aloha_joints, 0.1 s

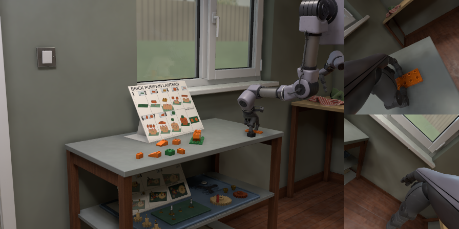R joints -41 68 124 17 -40 54, 364 -428 198, 0 0 -100, 100 0 0, 96, tips 15 -12 123, 26 105 124, 5 106 125, -16 106 122, -40 102 103. L joints 1 -7 85 29 -73 -73, 410 125 -3, 0 0 -100, -39 92 0, 15, tips 15 -25 108, 23 -66 109, 5 -44 66, -11 -40 59, -27 -38 54. Torso joints 657. Base. Camera -871 1781 477, 75 -63 -18, -64 -77 0
[0.022, -0.117, 1.484, 0.501, -1.274, -1.280, 0.15, 0.015, -0.025, 0.108, 0.023, -0.066, 0.109, 0.005, -0.044, 0.066, -0.011, -0.040, 0.059, -0.027, -0.038, 0.054, -0.717, 1.180, 2.158, 0.305, -0.691, 0.934, 1.00, 0.015, -0.012, 0.123, 0.026, 0.105, 0.124, 0.005, 0.106, 0.125, -0.016, 0.106, 0.122, -0.040, 0.102, 0.103, 0.657, 0.000, 0.000, 0.000]

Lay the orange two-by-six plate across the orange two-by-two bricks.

[0.019, -0.119, 1.497, 0.500, -1.284, -1.276, 0.00, 0.017, -0.045, 0.100, 0.022, -0.046, 0.099, 0.005, -0.044, 0.064, -0.011, -0.041, 0.057, -0.027, -0.039, 0.052, -0.718, 1.182, 2.158, 0.304, -0.690, 0.937, 1.00, 0.015, -0.012, 0.123, 0.026, 0.105, 0.124, 0.005, 0.106, 0.125, -0.016, 0.106, 0.122, -0.040, 0.102, 0.103, 0.657, 0.000, 0.000, 0.000]
